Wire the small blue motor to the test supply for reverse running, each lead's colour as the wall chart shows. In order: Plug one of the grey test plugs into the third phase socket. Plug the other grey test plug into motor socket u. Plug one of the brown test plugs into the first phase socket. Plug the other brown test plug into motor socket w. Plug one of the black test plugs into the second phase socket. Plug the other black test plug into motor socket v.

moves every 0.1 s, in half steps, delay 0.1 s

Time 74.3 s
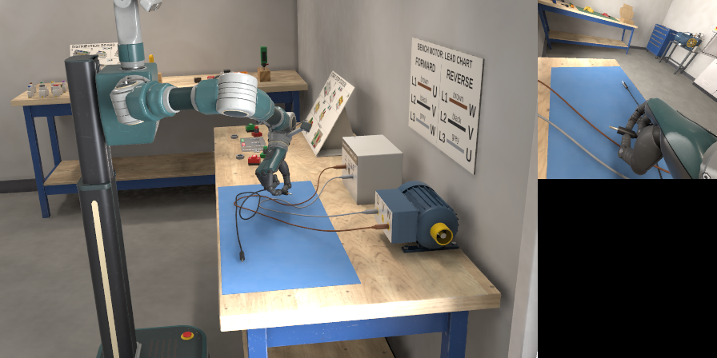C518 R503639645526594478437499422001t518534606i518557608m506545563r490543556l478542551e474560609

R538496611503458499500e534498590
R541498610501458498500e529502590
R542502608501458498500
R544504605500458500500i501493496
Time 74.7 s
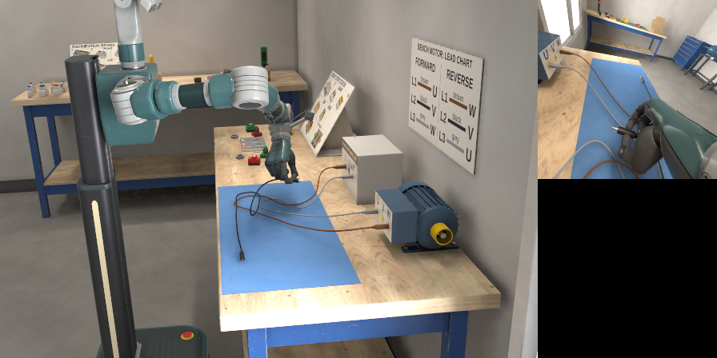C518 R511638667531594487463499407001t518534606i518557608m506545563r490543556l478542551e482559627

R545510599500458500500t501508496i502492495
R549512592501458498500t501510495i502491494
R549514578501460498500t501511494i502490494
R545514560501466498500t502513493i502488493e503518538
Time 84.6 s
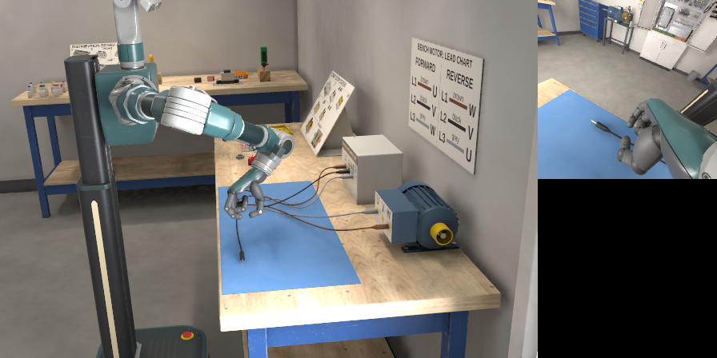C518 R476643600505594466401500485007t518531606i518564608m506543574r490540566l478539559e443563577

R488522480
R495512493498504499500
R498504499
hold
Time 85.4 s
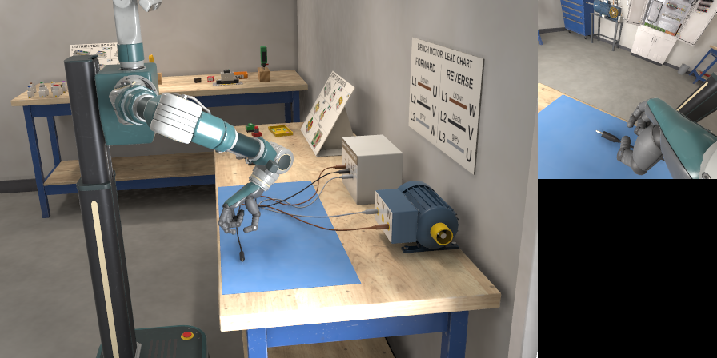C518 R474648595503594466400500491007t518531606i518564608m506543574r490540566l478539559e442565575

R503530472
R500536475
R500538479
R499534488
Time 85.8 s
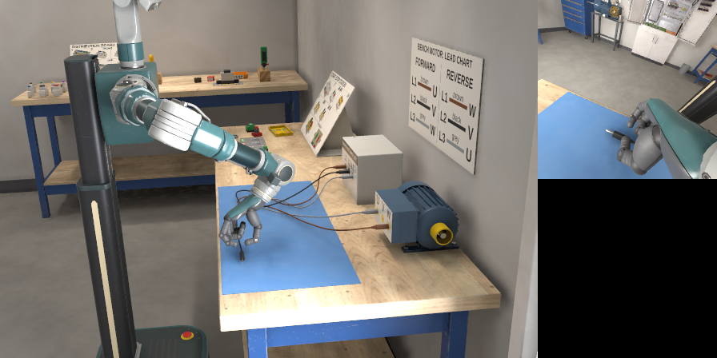C518 R475655589503594466400500492007t518531606i518564608m506543574r490540566l478539559e441568575

R500528496500500500500
R500520500e504514505
R498514504e502514501
R496508503e500510500
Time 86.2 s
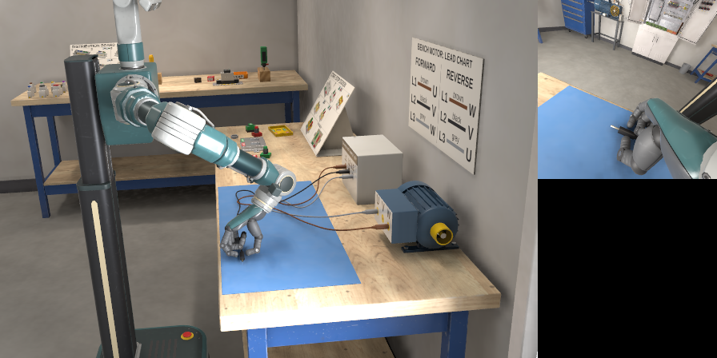C518 R475661588502594466400499492007t518531606i518564608m506543574r490540566l478539559e443572576

R497506501e502504501
Re502502501
Rt500499501i500499500
hold
hold
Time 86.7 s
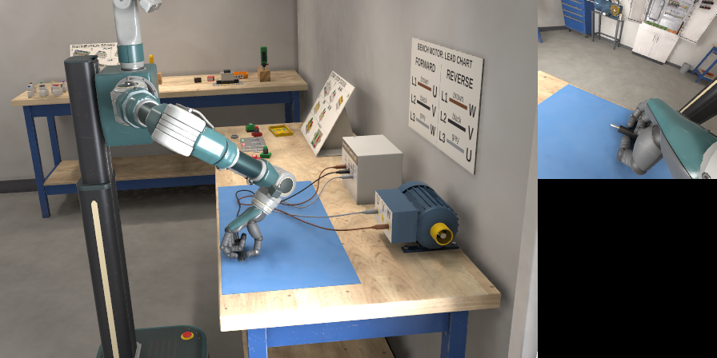C518 R475661588503594466400500492007t518531606i518564608m506543574r490540566l478539559e443572576

R499502502t499504501i500495500
R498502504
Rt500504501i501495500
Ri500495500
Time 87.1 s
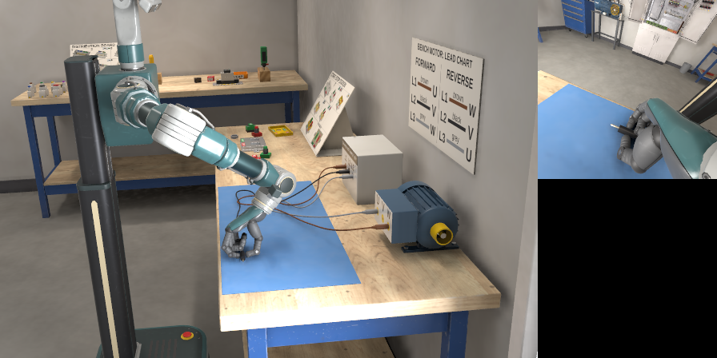C518 R475661589503594466400500492003t518533606i518560608m506543574r490540566l478539559e443572576

Rt499501500i500499500
Rt499503497i501495497m500500499r500500499l501500499
Rt500509494i502491494m500500497r500500497l501500497
Rt501513492i503487492
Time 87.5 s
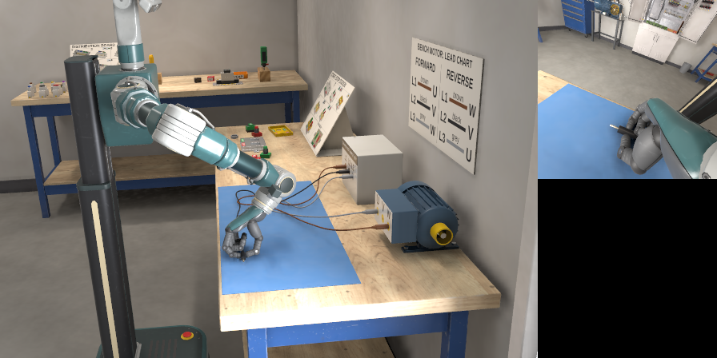C518 R475661589503594466400500492002t518534606i519558607m506543574r490540565l479539559e443572576

Rt501512494i502489494m500500497r500500497
R497496501t501513494i502488494m500500497r500500497l500500498
R499482502500498500500t501512495i502489495m500500497l500500498
R503468504500492500500m500500497r500500497l500501498
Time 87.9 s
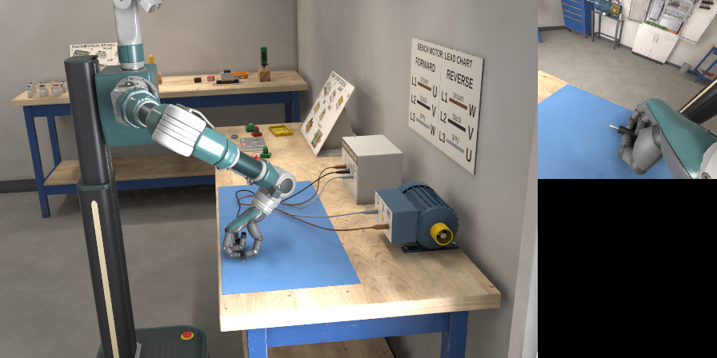C518 R475661588502594466400499492000t518535605i521556607m506544570r490540561l479540556e443572576

R509460505500482500500t501508497i498493497m500500497r500500497l501501498
R515458506500472500500t501506497i499495498m500500497l500501498
R524456506500464500500m500500497r500501497l500501498
R535456507500460500500m500500497l500500498
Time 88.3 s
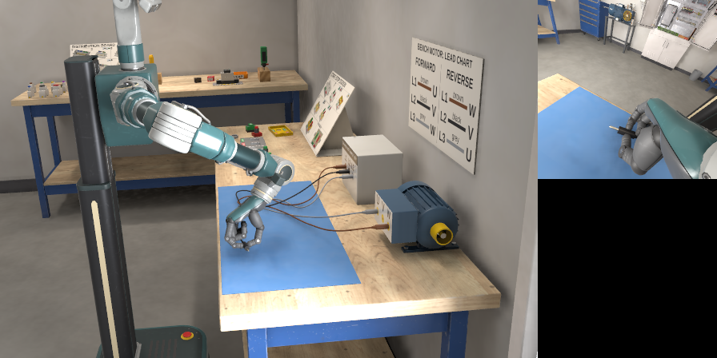C518 R477654589507594467403500477001t518534606i519557608m506544566r490540559l479541553e441570575

R543460509498458499500
R547466509498458499500m500501498r499501499l500501499
R552470509500458500500
R556474509500458500500
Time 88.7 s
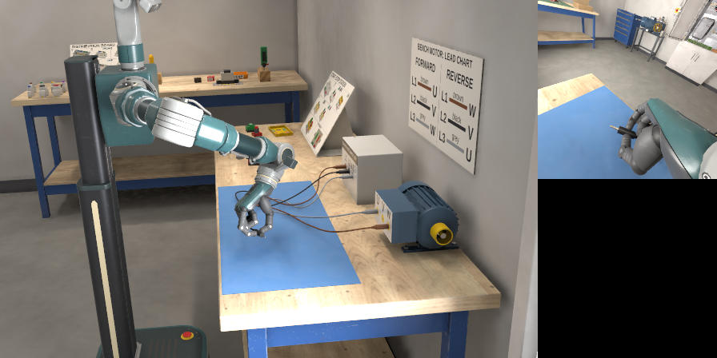C518 R488645591518594471415500447001t518534606i518557608m506544563r490541556l478542551e443567576

R558476510500458500500t501506497r500502499
R560480511500458500500
R562484510500460500500
R565488510498460499500e523484517
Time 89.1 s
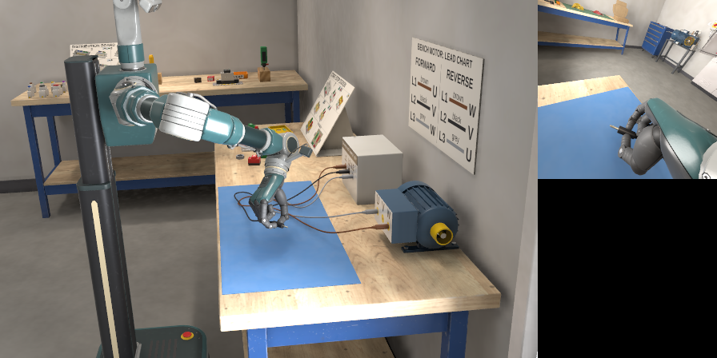C518 R499642592524594476432500427001t518534606i518557608m506545563r490543556l478542551e446565578

R565490510498458499500
R564494511500458500500i501494497
R563496509501458498500t501508496i501493496
R563498509501458498500t502510495i502491495e505508503
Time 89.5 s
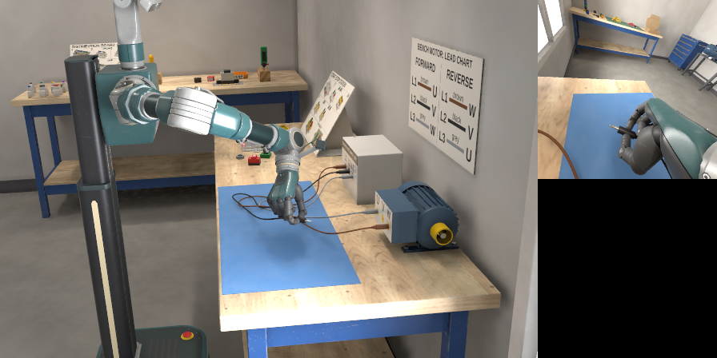C518 R513640595530594484455499411001t518534606i518557608m506545563r490543556l478542551e450562581

R563500509501458498500t502511494i502490494e507516504
R563506509500458500500t502513493i502489493
R562508508500458500500t502514493i503488493
R557508508500460500500
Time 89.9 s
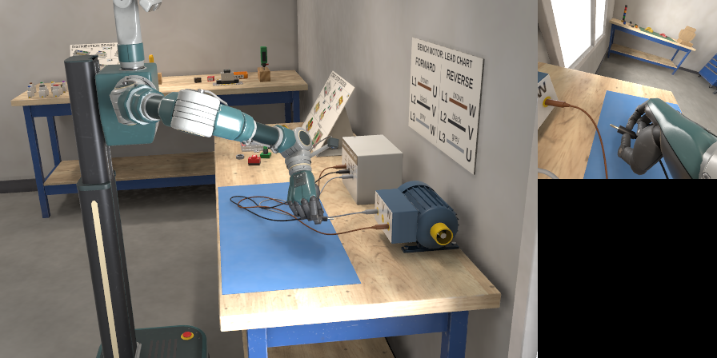C518 R528641597534594495487499401001t519535606i519556607m506545563r490543556l478542551e452564583

R548508507501466498500t502515493i503487493
R538508505499472497500
R529508504499480497500t501513493
R521508502500488500500t501512494i503488494
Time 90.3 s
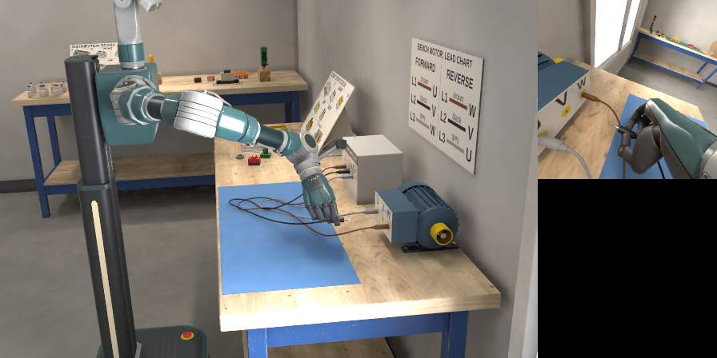C518 R537643597534594501506499400000t519536606i518557608m507545563r490543556l478542551e453565583

R514504503500494500500t500507496i501492496m500501499l500500499
R508502502t500506497i501494497
hold
hold
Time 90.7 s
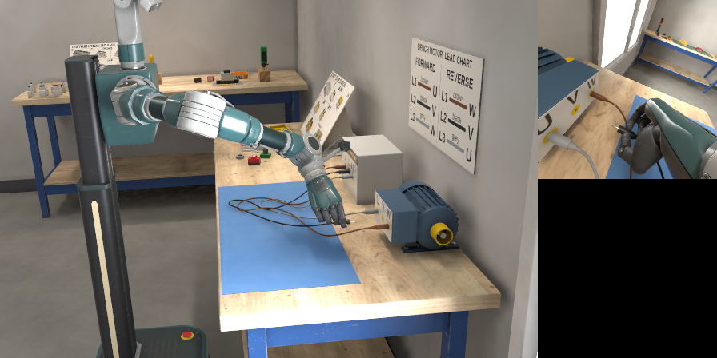C518 R540644598534594503510499400001t519535606i518557608m506545562r490543555l478542550e455565584

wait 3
R514498503
R533500506
R552500509500498500500
R561500510
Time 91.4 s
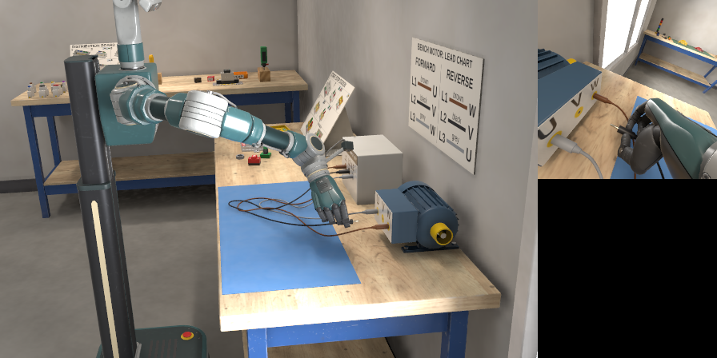C518 R543644598534594503510499400001t519535606i518557608m506546562r490543555l478542550e457566586

R555498507
R542500506
R526498502
R512496502
